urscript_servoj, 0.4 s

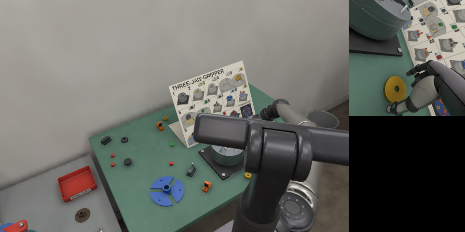R joints 91 69 70 46 -40 -62 -74, 513 -492 880, 0 0 -100, 81 58 0, 47, tips 12 -1 104, 12 80 105, 5 37 62, -8 34 55. Torso joints 752. Base. Camera -79 202 1721, 69 -35 -64, -49 -87 -5
servoj([1.5865, 1.2128, 1.2264, 0.8038, -0.6924, -1.0821, -1.2974])
rq_move(107)
set_thumb([0.012, -0.001, 0.104])
set_index([0.012, 0.080, 0.105])
set_middle([0.005, 0.037, 0.062])
set_ring([-0.008, 0.034, 0.055])
set_torso([0.752])
set_base([0.000, 0.000, 0.0000])

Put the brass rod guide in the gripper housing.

servoj([1.5368, 1.1907, 1.2245, 0.7735, -0.6526, -1.0637, -1.3374])
rq_move(108)
set_base([0.000, 0.000, -0.0003])
